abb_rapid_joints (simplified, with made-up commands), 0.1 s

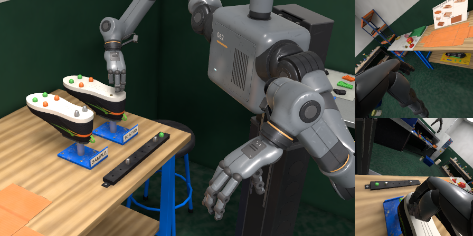R joints 19 125 -75 112 -10 49 48, 310 -433 194, 0 -1 -100, 26 97 -1, 7, tips 11 32 122, 24 51 123, 6 59 124, -13 42 57. L joints -6 50 42 131 64 -102 10, 409 473 383, 0 0 -100, -100 0 0, 96, tips 17 13 122, 29 -106 123, 6 -107 125, -18 -107 121. Torso joints 748. Base. Camera 878 1079 978, -42 -77 -49, -89 45 5
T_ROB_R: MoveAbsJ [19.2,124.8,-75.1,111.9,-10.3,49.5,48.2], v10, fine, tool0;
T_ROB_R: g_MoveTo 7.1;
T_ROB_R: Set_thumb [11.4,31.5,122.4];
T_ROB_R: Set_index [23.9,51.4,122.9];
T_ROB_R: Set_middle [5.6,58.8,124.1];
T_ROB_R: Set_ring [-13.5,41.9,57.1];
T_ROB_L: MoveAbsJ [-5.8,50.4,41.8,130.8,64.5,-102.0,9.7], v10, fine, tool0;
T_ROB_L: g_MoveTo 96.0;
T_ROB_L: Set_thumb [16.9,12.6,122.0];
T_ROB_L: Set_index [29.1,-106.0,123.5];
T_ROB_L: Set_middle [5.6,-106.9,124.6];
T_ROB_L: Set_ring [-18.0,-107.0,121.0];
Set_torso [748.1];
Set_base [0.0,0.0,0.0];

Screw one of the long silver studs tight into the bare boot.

T_ROB_R: MoveAbsJ [20.5,127.6,-80.8,117.7,2.3,38.8,49.5], v300, fine, tool0;
T_ROB_R: g_MoveTo 0.0;
T_ROB_R: Set_thumb [18.2,48.8,117.4];
T_ROB_R: Set_index [23.2,47.1,121.0];
T_ROB_R: Set_middle [5.6,50.9,120.3];
T_ROB_R: Set_ring [-13.2,41.1,57.5];
T_ROB_L: MoveAbsJ [-5.4,50.9,41.0,130.6,64.3,-101.9,10.2], v40, fine, tool0;
